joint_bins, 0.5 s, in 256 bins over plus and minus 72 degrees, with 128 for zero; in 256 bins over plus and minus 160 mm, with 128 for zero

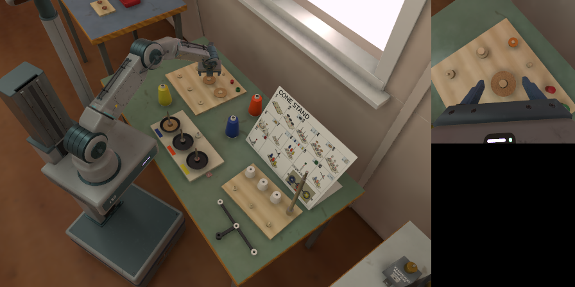R joints -90 63 -15 65 50 41 106, 97 731 66, -26 37 -89, 84 55 -1, 84. Torso joints 497. Base. Camera 787 -326 1236, -30 49 -82, 85 52 0

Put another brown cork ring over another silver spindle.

129 131 130 128 129 125 125 195 128 128 128 128
